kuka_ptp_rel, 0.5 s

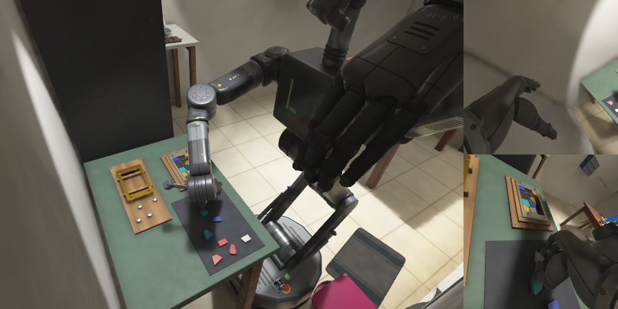R joints 80 -2 -105 63 -83 110 16, 407 -30 3, -2 -3 -100, -62 -79 4, 7, tips 18 31 107, 18 62 108, 6 43 67, -10 40 60, -21 40 54. L joints -17 139 45 59 122 -87 6, 456 401 577, 0 0 -100, -100 0 0, 96, tips 15 12 123, 21 -106 124, 4 -106 125, -13 -107 122, -28 -104 102. Torso joints 338. Base. Camera 689 528 756, -43 -63 -65, -85 52 6

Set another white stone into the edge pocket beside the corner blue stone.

R: PTP_REL {A1 2.14, A2 1.15, A3 0.00, A4 3.08, A5 1.36, A6 0.59, A7 0.30}
R: GRIP(0.0)
R: SET_middle({middle_x 0.0, middle_y 1.0, middle_z -0.7})
R: SET_ring({ring_x -0.9, ring_y 1.6, ring_z -1.2})
R: SET_little({little_x -0.1, little_y 1.2, little_z -0.9})
